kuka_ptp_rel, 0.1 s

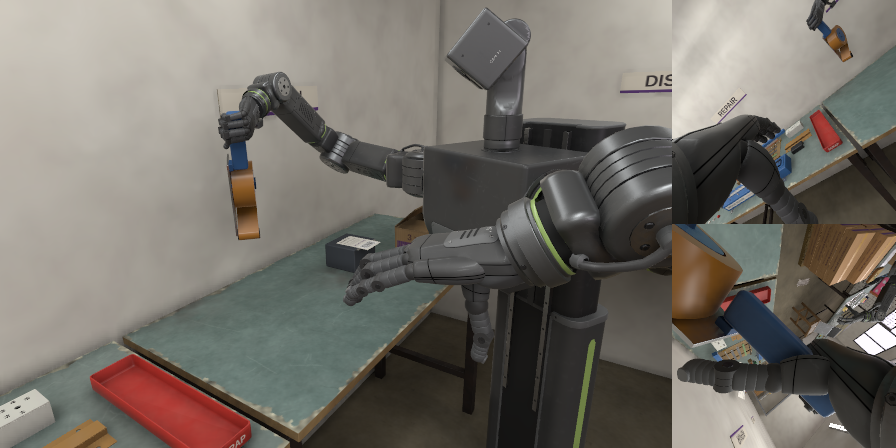R joints 91 80 -52 108 111 -61 -112, 521 -315 448, 98 6 -18, -13 88 -46, 31, tips 87 -13 63, 17 28 67, 7 32 69, -6 22 64, -16 23 64. L joints 94 91 -70 113 126 -60 -29, 443 316 327, 22 -27 -94, -60 72 -35, 81, tips 12 19 99, 18 -97 100, 3 -97 101, -10 -98 97, -24 -95 80. Torso joints 678. Base. Camera 639 606 531, -37 -88 -30, -92 40 -4

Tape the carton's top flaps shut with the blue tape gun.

R: PTP_REL {A1 0.06, A2 -0.26, A3 -0.05, A4 -0.04, A5 -0.26, A6 -0.06, A7 0.20}
R: GRIP(30.5)
L: PTP_REL {A1 -0.08, A2 -0.04, A3 -0.09, A4 -0.26, A5 0.12, A6 -0.01, A7 -0.27}
SET_base({forward -15.8, left -6.8, turn_left -1.85})
